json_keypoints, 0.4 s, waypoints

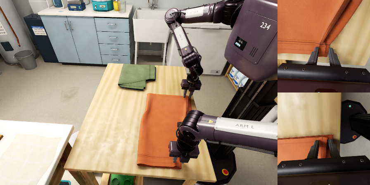R 231 -149 827, 0 0 -100, -97 25 0, 27. L 447 241 833, 0 0 -100, -97 25 0, 27. Base. Camera 681 488 1505, -14 -72 -68, -98 18 1
{"right": {"points": [231.0, -148.8, 947.4, 253.7, -154.4, 827.4, 208.4, -142.7, 827.4]}, "left": {"points": [446.6, 241.0, 952.8, 423.8, 246.5, 832.8, 469.6, 234.9, 832.9]}, "base": [0.0, 0.0, 0.000]}

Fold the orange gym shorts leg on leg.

{"right": {"points": [224.7, -146.9, 950.8, 255.4, -154.8, 830.7, 193.4, -138.8, 830.8]}, "left": {"points": [439.2, 243.1, 955.2, 408.0, 250.6, 835.1, 470.3, 234.9, 835.2]}, "base": [0.1, 0.0, 0.000]}
